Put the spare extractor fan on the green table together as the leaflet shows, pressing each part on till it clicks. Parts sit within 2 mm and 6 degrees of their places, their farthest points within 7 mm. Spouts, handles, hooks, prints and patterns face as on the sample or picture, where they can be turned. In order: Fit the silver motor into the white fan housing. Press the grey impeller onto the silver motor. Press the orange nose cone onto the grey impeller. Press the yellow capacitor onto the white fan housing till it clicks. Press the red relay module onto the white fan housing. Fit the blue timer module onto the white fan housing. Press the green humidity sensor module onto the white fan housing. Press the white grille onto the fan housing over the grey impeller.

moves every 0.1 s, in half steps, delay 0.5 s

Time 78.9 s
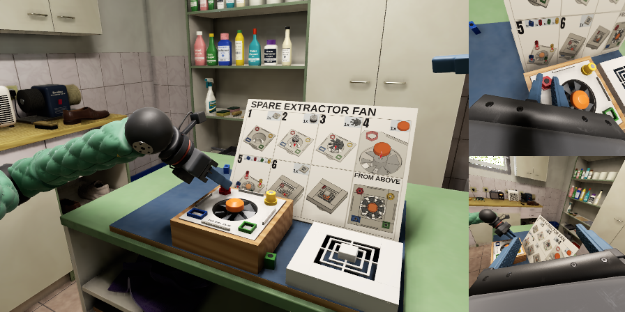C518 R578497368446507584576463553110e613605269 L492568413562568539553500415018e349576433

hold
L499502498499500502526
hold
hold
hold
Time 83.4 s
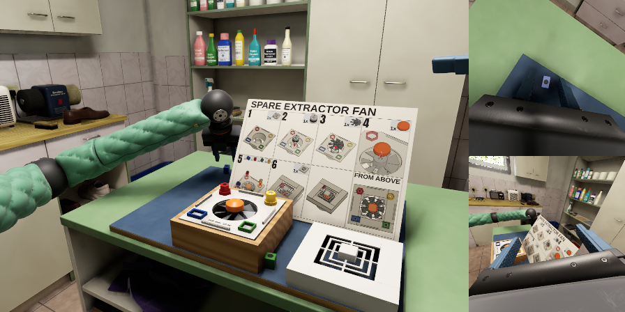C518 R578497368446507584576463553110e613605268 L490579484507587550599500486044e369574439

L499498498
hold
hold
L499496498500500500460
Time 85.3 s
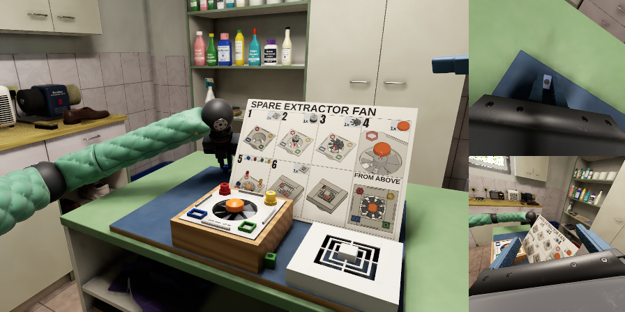C518 R578497368446507584576463553110e613605268 L490584484507587549599500485015e368576438

L484474435500536500500
L487478438500538500500
L489482440498538499500
L489482438498536499500
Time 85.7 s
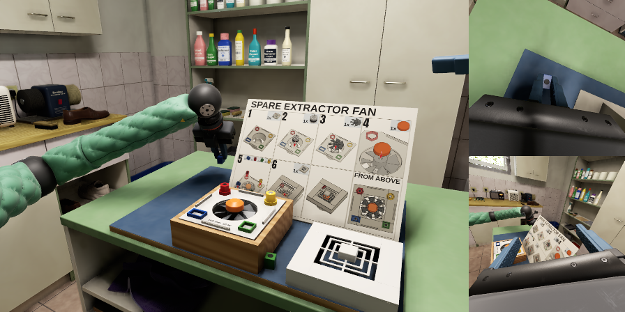C518 R578497368446507584576463553110e613605268 L486573475517586548595500467015e360572437

L489484438499536502500
L493486439499538502500
L492486441500538500500e481494492
L493488439500536500500
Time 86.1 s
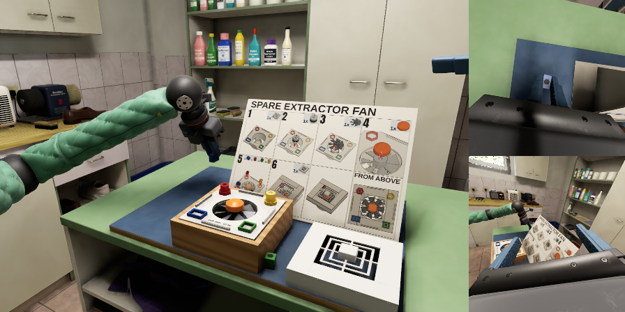C518 R578497368446507584576463553110e613606268 L482567462529586542582501442015e351570435

L491488439500538500500
L493488439498538499500
L495488438498536499500
L495492438500536500500
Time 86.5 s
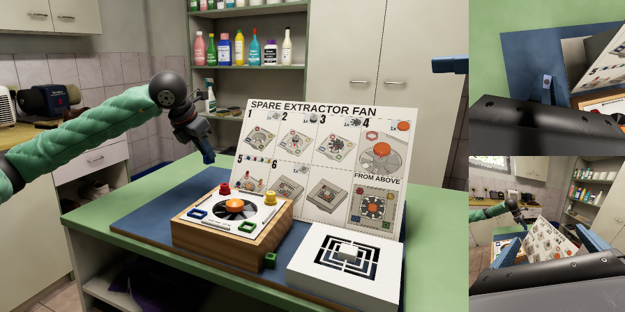C518 R577497368446507584576463553110e612606268 L480564449539587532562501422015e345569432

L495492438500538500500
L496492436500538500500
L495492434500536500500
L495494432499536502500
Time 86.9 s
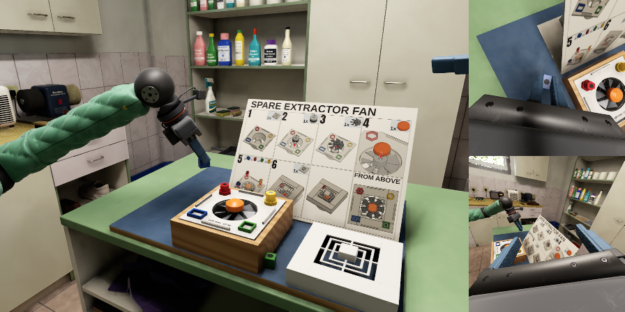C518 R577497368446507584576463553110e612606268 L479562436546586519538501407015e339567430

L498494429499538502500
L501496427500538500500
L500500423500536500500
L501502419498536499500e526512510
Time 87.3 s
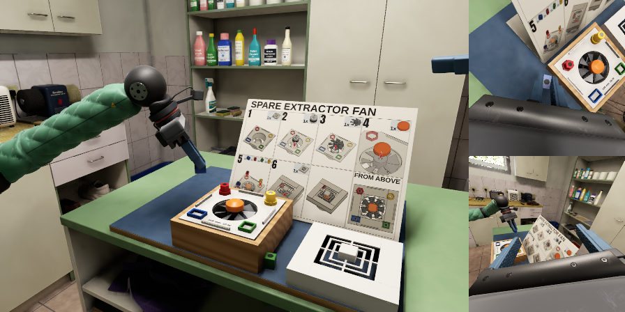C518 R577497368446507584576463553110e612606268 L478561422550586506510501400015e338568429

L504506422498532499500e530514511
L508512431500526500500e538516511
L511520443500522500500
L508520467500514500500
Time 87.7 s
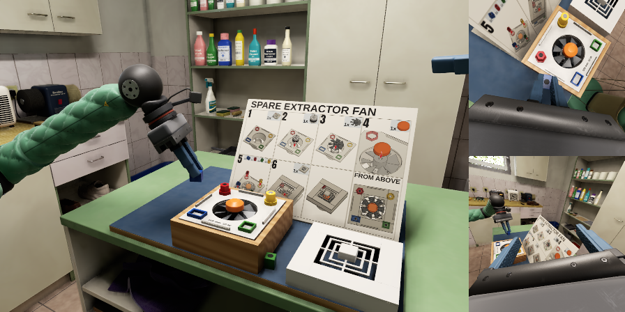C518 R578497368446507584576463553110e612606269 L477560407549587492482501402015e340569430

L505518485
L501510496
L499502498500500500500
hold
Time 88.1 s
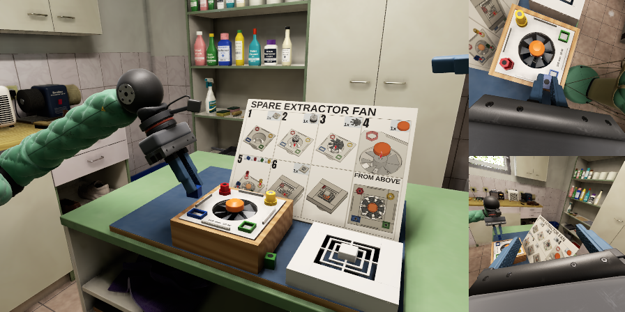C518 R578497368446507584576463553110e612606268 L478562392546587481461501408015e345571432

hold
hold
L500500500
L499502502
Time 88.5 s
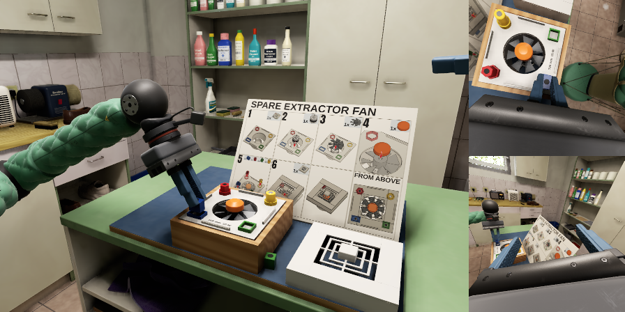C518 R578497368446507584576463553110e612606268 L480567387544587477453501412015e347574433

L500506500
L501508498
L501508498501500502500
L501506498
L501506498
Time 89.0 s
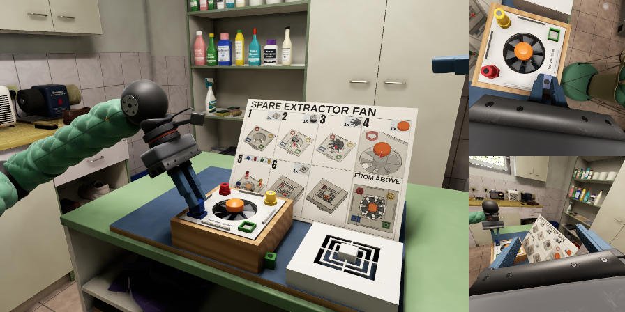C518 R578497368446507584576463553110e612606268 L480567387544587477453501412015e347574432

hold
hold
L501510498
L501514498
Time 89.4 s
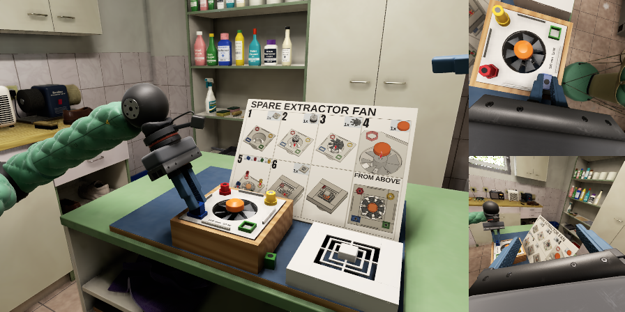C518 R577497368446507584576463553110e612606268 L480569387544587477453501412015e347574432

L501514498
hold
L501510498
hold
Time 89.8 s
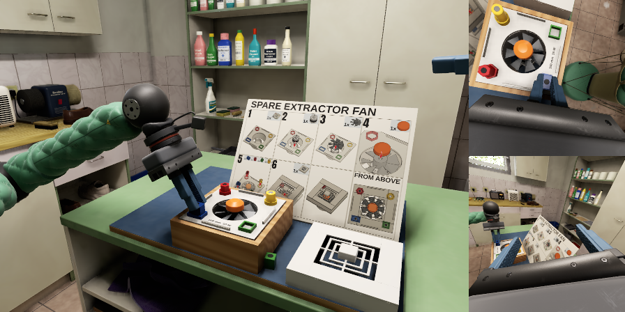C518 R578497368446507584576463553110e612606268 L480569387544587477453500412015e347574432

hold
L501504498
L501498498500500500500
L501494498
L499492498
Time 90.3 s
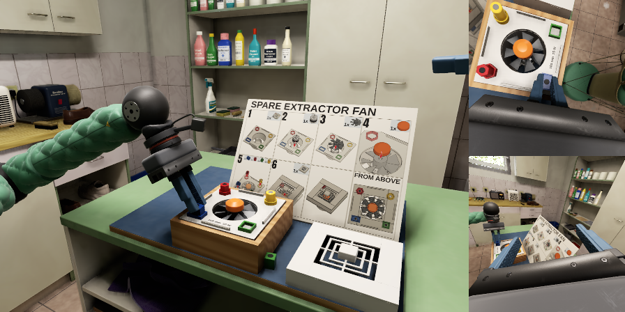C518 R578497368446507584576463553110e612606268 L480570387544587477453500412015e346575432

L499490498
hold
hold
hold
hold
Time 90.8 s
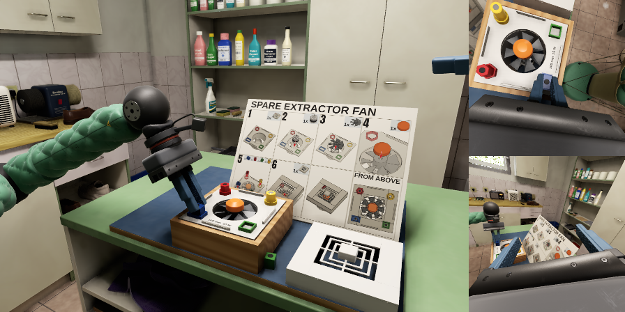C518 R578497368446507584576463553110e612606269 L480570387544587477453500412015e347575432

L501500498
L501502498
L498502499
hold
hold
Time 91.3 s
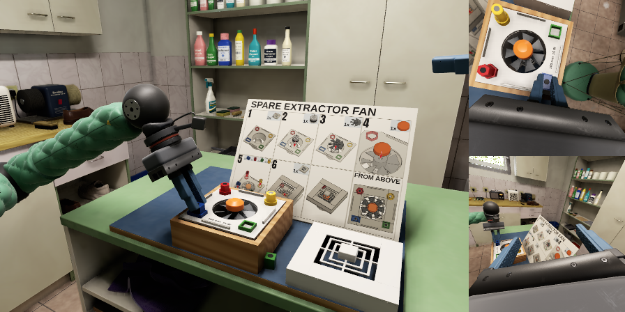C518 R578497368446507584576463553110e613605268 L480569387544587477453500412015e347575432

L501500498500500500520
hold
hold
hold
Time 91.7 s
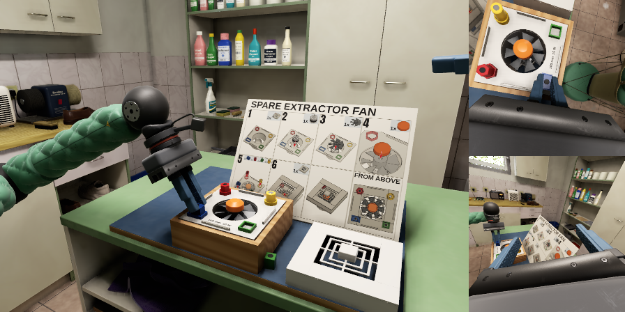C518 R578497368446507584576463553110e612605268 L480570387544587477453500412015e346575432

L499498498
hold
hold
hold
hold
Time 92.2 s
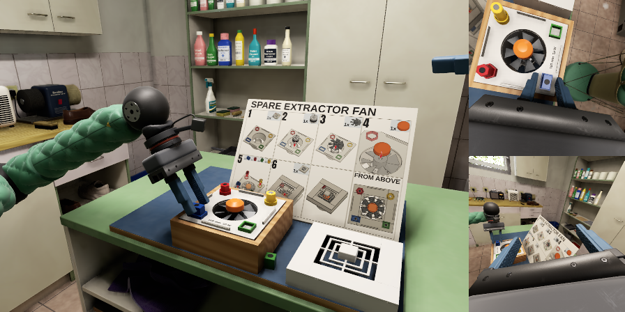C518 R578497368446507584576463553110e612606268 L480570387544587476453500412035e346575432

L501482498
L503468497501500502500
L519468485504500507500
L540476472507500512500
L562486460511500520500
L572494455515500527500
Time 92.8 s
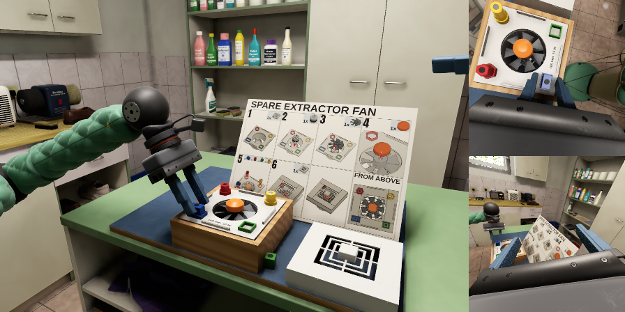C518 R578497368446507584576463553110e612606268 L480570387544587476453500412035e346575432

L575498451518500530500
L570502454518500530500
L568506455516500530500
L564512459515500527500e628442497
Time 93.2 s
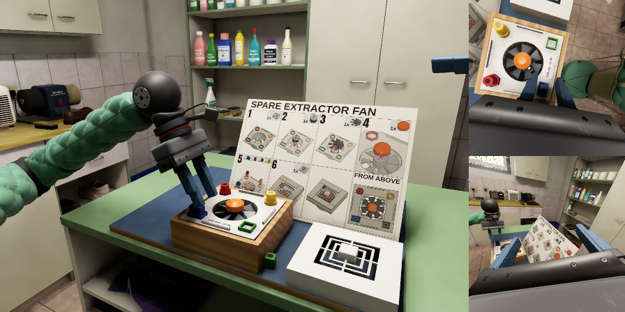C518 R578497368446507584576463553110e612606268 L486564383538590480453500412035e359572437

Re496506507 L554516466513500520500e585418494
L539516474509500513500e550420494
L522516483504500507500e525442495
L506518493501500502500e505472497
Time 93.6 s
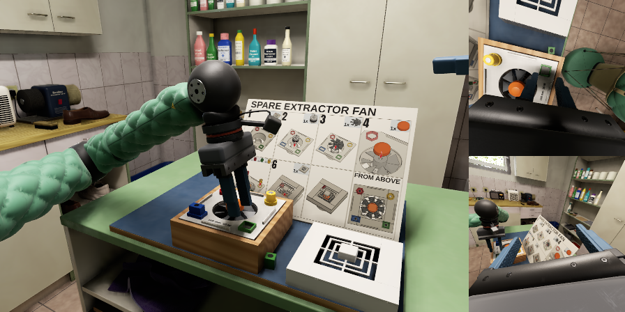C518 R578497368446507584576463553110e612605269 L502565374516598492453500412035e396564443

L498510499e494484500
L498500499e496484499
Le498496499
hold
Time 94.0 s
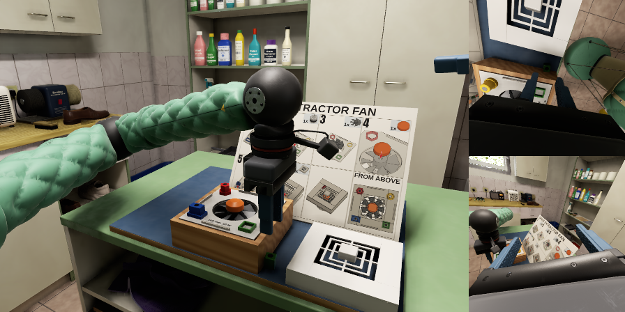C518 R578497368446507584577463553110e612605269 L514569367500600500453500412035e418547442

hold
hold
hold
hold
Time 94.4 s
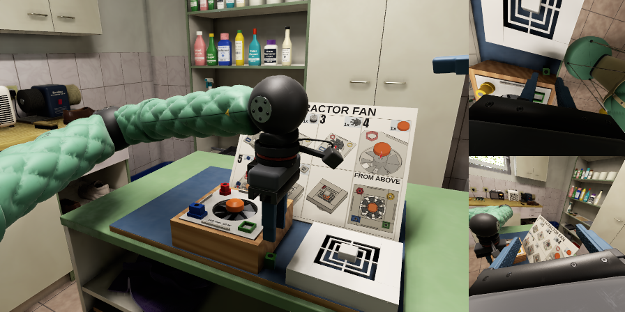C518 R578497368446507584576463553110e612606269 L514571366500600500453500412035e418541442

L496498501
hold
hold
L496496499
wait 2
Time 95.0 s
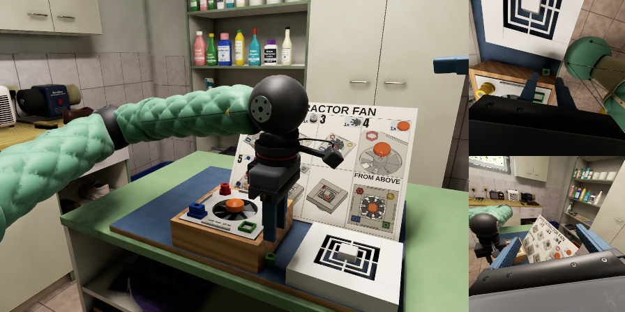C518 R578497368446507584576463553110e612606269 L514571366500600500453500412035e418540442

L500512500500494500494
L502526501500488500500
L499534502500484500500
L498534501500482500500
L496538499500484500500
L497538497501490498500
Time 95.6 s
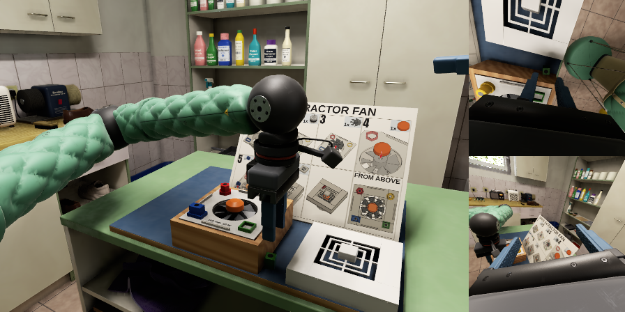C518 R578497368446507584576463553110e612606269 L514571366500600500453500412035e417540442

L498530499
L498520501
L498510499
hold
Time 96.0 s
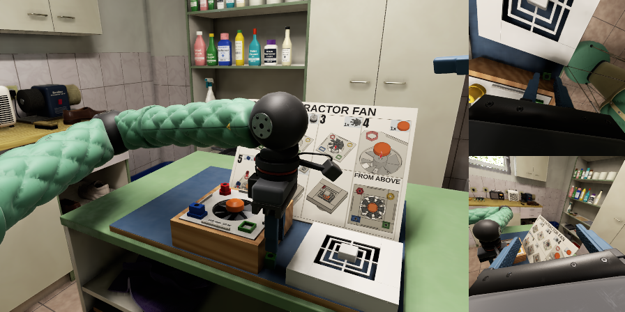C518 R578497368446507584577463553110e612606269 L515578367500600500463500407029e417544442

hold
hold
L496496499500500500471
hold
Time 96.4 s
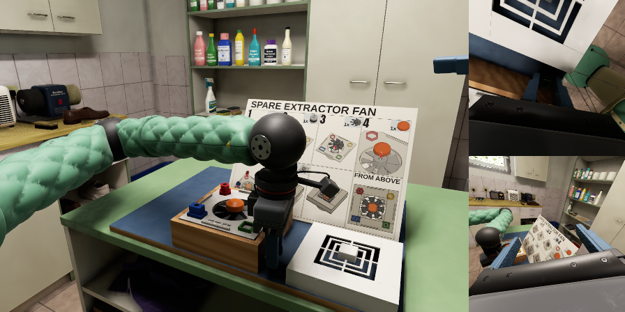C518 R578497368446507584576463553110e612606269 L515586367500600501467501406029e416548442

L498498501
hold
L498498499
hold
hold
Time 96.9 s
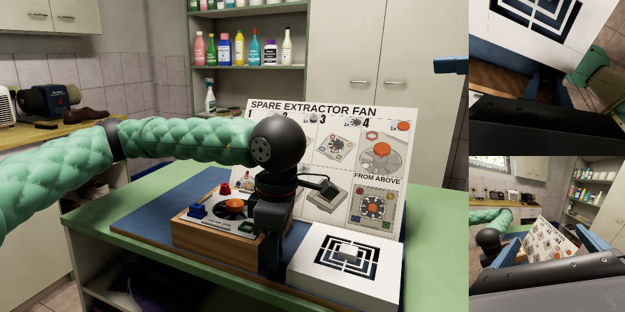C518 R578497368446507584576463553110e612606269 L515586367500600500467500406029e416548442

hold
L501484498
L504466495
L504446495500504500500
L501430498500510500500
L496424501500512500500e499450498
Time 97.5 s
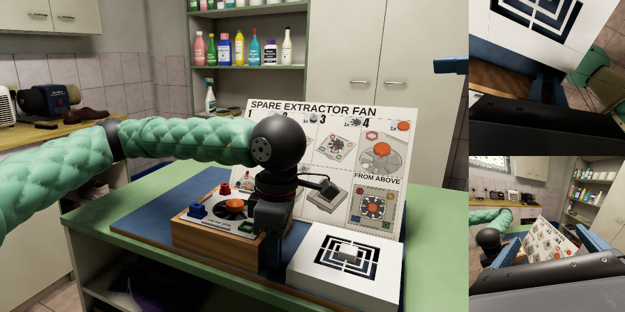C518 R578497368446507584576463553110e612606269 L515586367500600501467500406017e416548442

L488430505500512500500e482428497
L470450516500512500500e460450501
L454474528500512500500e442486506
L451494531500510500500
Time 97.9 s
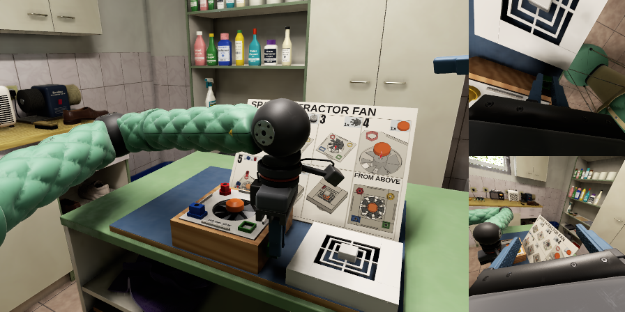C518 R578497368446507584577463553110e612606269 L516578366500600500465500406017e418545442

L458504527500506500500
L474510517
L488512507
L494510500
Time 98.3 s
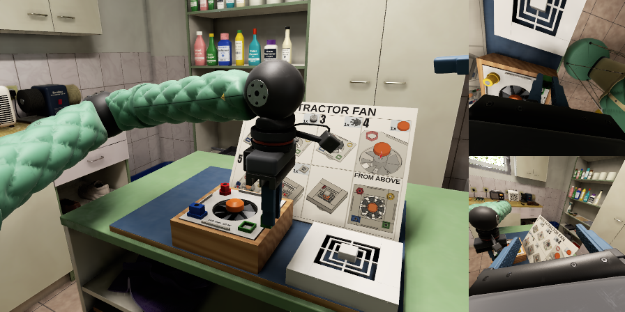C518 R578497368446507584576463553110e612606269 L513566368500600501457501410017e414532441

hold
hold
hold
hold
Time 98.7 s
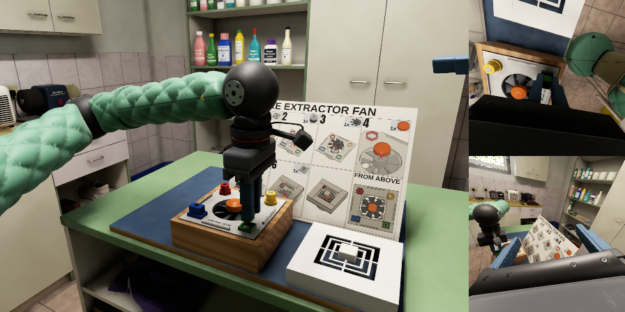C518 R578497368446507584576463553110e612606269 L505567374500600501453501412017e403533442

hold
L498500499
L500504500
L498508499
L498510499500502500500
L498508499
L498506499
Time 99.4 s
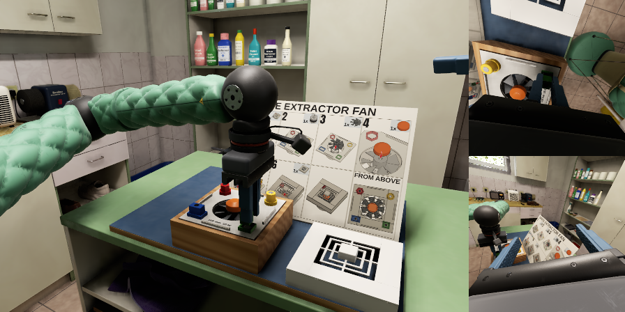C518 R578497368446507584576463553110e612606269 L504568374500600501453501412017e402534443

L498506499
hold
hold
L496510501
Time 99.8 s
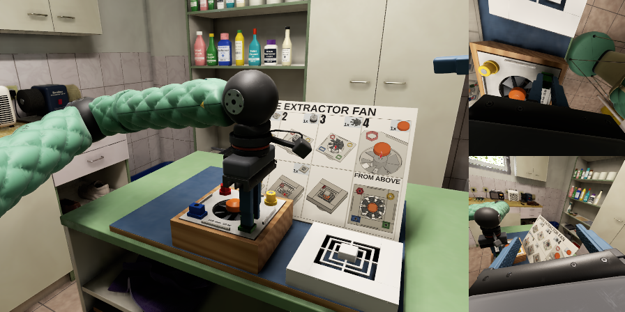C518 R578497368446507584576463553110e612606269 L505570374500600501452500412017e402535443

L496516501
L498514499
L498512501
hold
hold
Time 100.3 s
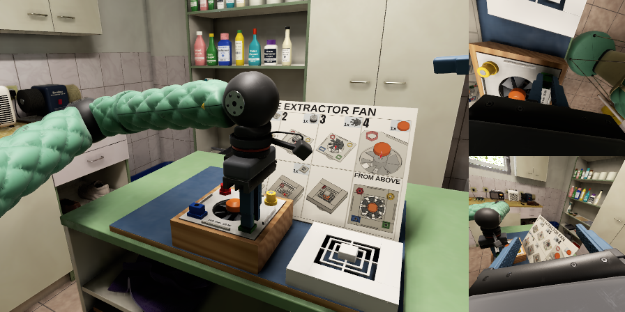C518 R578497368446507584576463553110e612606269 L505570374500600501452500412017e402536443

hold
L498504501
L498498501
L496494499
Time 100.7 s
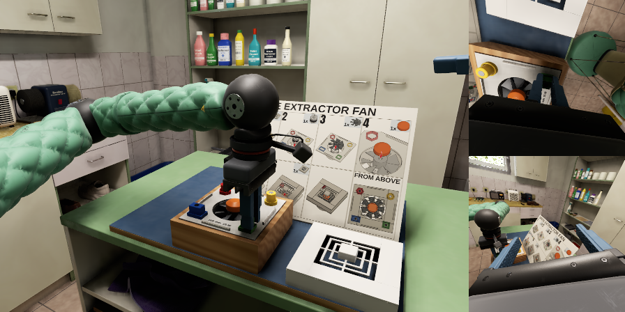C518 R578497368446507584576463553110e612606269 L505571374500600501452501412017e403536443

L496492499
hold
hold
hold
hold
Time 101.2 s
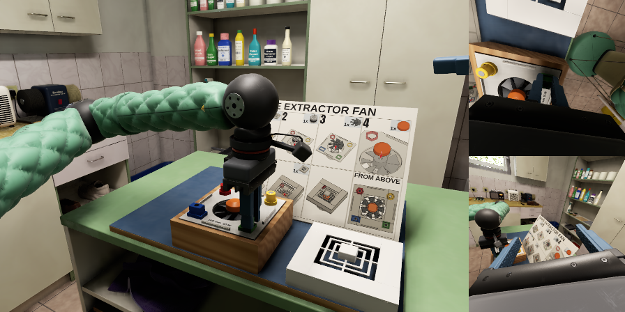C518 R578497368446507584577463553110e612606269 L505571374500600500452500412017e402536443

hold
L498498499
L498502499
hold
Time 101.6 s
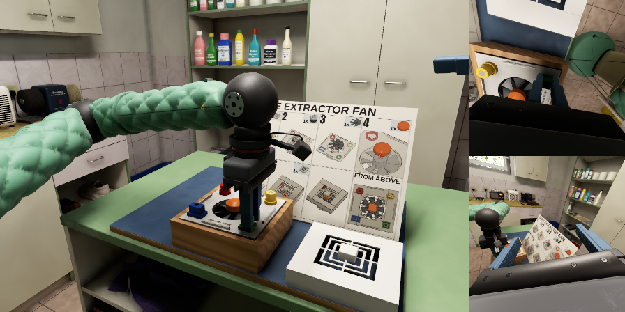C518 R578497368446507584577463553110e612606269 L505571374500600500452500412017e402536443

L496500499
hold
hold
L498500499500500500529
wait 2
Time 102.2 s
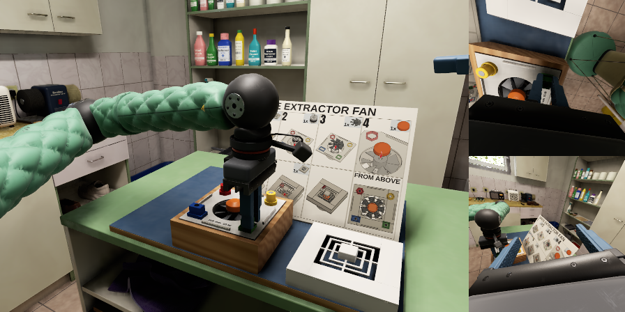C518 R578497368446507584576463553110e612606269 L505571374500600501452501412017e402536443

hold
hold
L496498499
hold
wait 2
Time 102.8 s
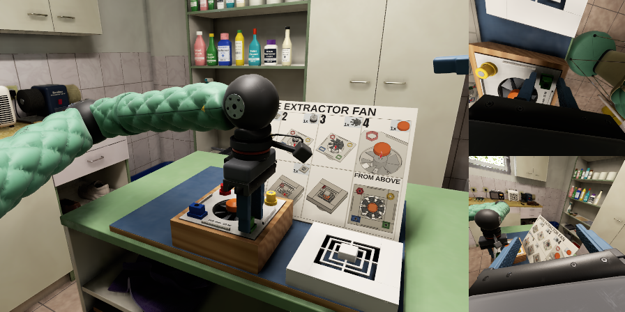C518 R578497368446507584576463553110e612606269 L505571374500600501452500412046e403536443

L498482499
L501468498499500498500
L521468494496500493500
L545478488493500488500
L572486482489500480500e538514499
L590494477485500473500
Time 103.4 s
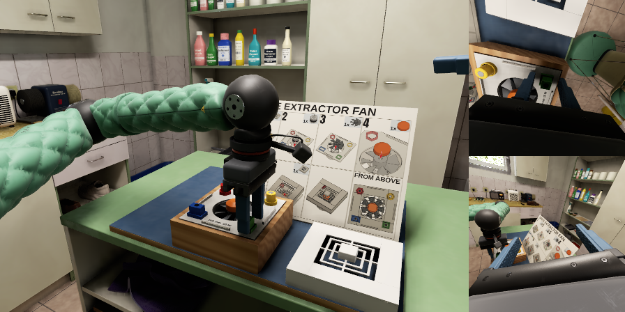C518 R578497368446507584576463553110e612606269 L505571374500600501452500412046e402536443

L593502475484500470500
L588508476483500468500
L588510478483500468500
L582514478484502470500
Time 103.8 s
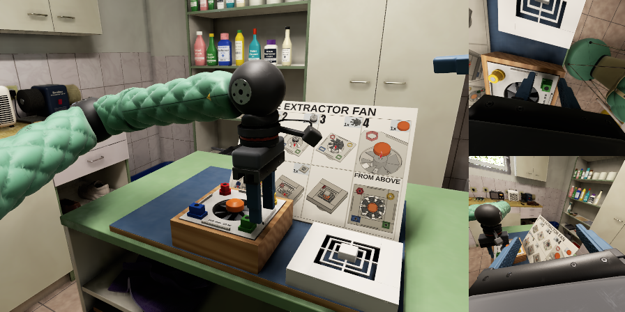C518 R578497368446507584576463553110e612606269 L512565372507600497452500412046e406535442

L568520483488502476500
L550526486491500483500
L528524490495500490500
L509516497
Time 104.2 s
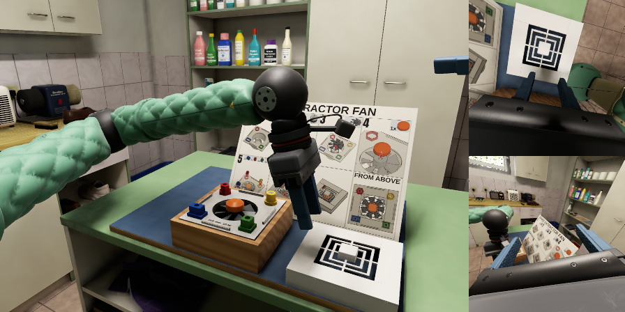C518 R578497368446507584577463553110e612606269 L533567367528595485452500412046e414542442

L500508500499500498500
hold
L496498499
hold
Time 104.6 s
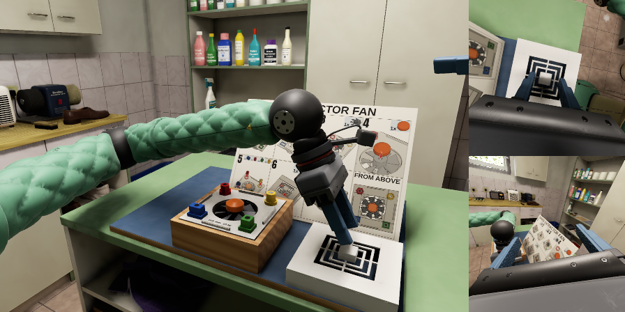C518 R578497368446507584577463553110e612605269 L547572364542588476451500413046e420554441

hold
hold
L496510501
L496522501
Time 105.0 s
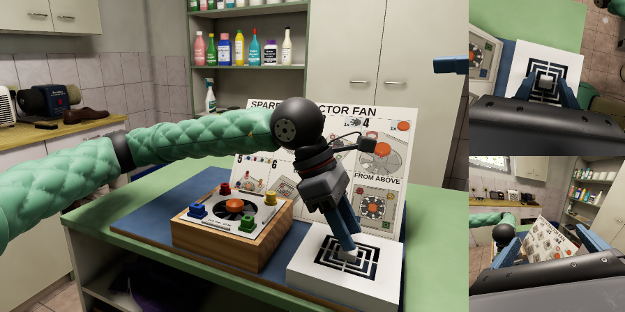C518 R578497368446507584576463553110e612605269 L547574364543587476451500413046e421556441

L498524499
L498520499
L496510499
hold
hold
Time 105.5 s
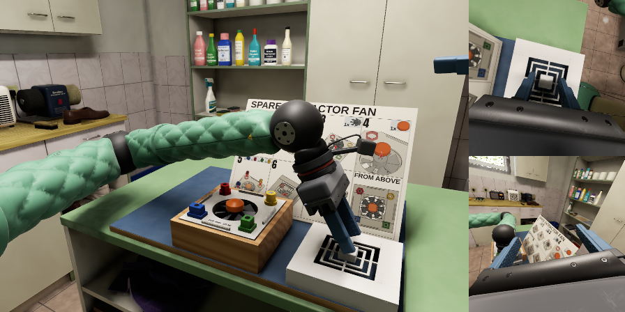C518 R578497368446507584576463553110e612605269 L547576364543587476451500413046e420557441

hold
L498496499501500498460
L498496499501500498460
L498498499500500500460
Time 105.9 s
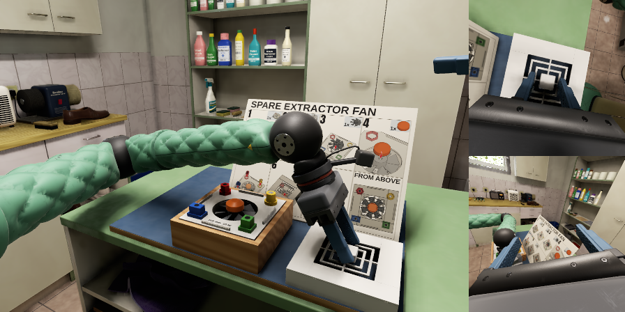C518 R578497368446507584576463553110e612606269 L547580364543587476451500413046e420560441

L498498499500500500465
hold
hold
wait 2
L496480499e504488499
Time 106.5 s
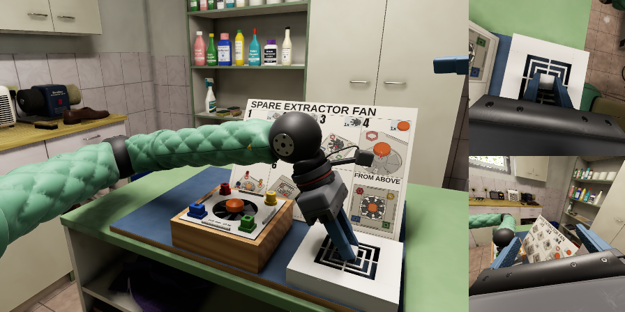C518 R578497368446507584576463553110e612606269 L547580364543587476451500413028e420560441

L496460501
L491434503
L481418507500498500500
L460416522
L437428536
L419440547
L412458551
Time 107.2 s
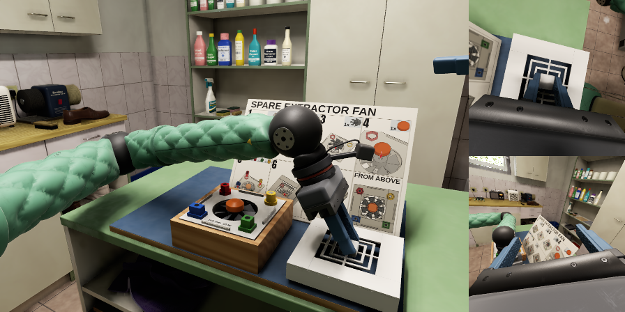C518 R578497368446507584577463553110e612606269 L547576364543587476451500413027e420557441

L409472552e401504504
L409482554e394506500
L409492554e391510495
L409498554
